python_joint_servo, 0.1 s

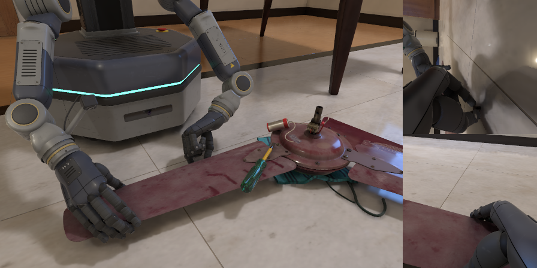R joints -19 13 45 40 73 -37 -70, 502 -140 46, 17 56 -81, 99 -10 14, 96, tips 15 -15 122, 21 105 124, 4 103 126, -13 103 121, -28 111 98. L joints -34 27 97 33 -162 67 -11, 437 55 18, 62 -27 -74, 34 94 -6, 0, tips 15 -36 125, 16 -57 126, 6 -44 69, -10 -41 61, -22 -40 56. Torso joints 45. Camera 880 -194 422, -74 43 -52, 49 87 1
right.servo_j([-0.324, 0.226, 0.788, 0.692, 1.273, -0.641, -1.229])
right.gripper.move(0.096)
right.move_thumb(0.015, -0.015, 0.122)
right.move_index(0.021, 0.105, 0.124)
right.move_middle(0.004, 0.103, 0.126)
right.move_ring(-0.013, 0.103, 0.121)
right.move_little(-0.028, 0.111, 0.098)
left.servo_j([-0.593, 0.474, 1.699, 0.575, -2.830, 1.174, -0.195])
left.gripper.move(0.000)
left.move_thumb(0.015, -0.036, 0.125)
left.move_index(0.016, -0.057, 0.126)
left.move_middle(0.006, -0.044, 0.069)
left.move_ring(-0.010, -0.041, 0.061)
left.move_little(-0.022, -0.040, 0.056)
torso.move(0.045)

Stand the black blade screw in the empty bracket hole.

right.servo_j([-0.328, 0.226, 0.789, 0.690, 1.282, -0.635, -1.235])
right.gripper.move(0.089)
right.move_thumb(0.015, -0.001, 0.125)
right.move_index(0.021, 0.099, 0.126)
right.move_middle(0.004, 0.098, 0.126)
right.move_ring(-0.012, 0.099, 0.122)
left.servo_j([-0.641, 0.478, 1.729, 0.623, -2.827, 1.195, -0.177])
left.move_thumb(0.016, -0.041, 0.123)
left.move_index(0.017, -0.053, 0.125)
left.move_ring(-0.010, -0.041, 0.062)
left.move_little(-0.021, -0.040, 0.055)
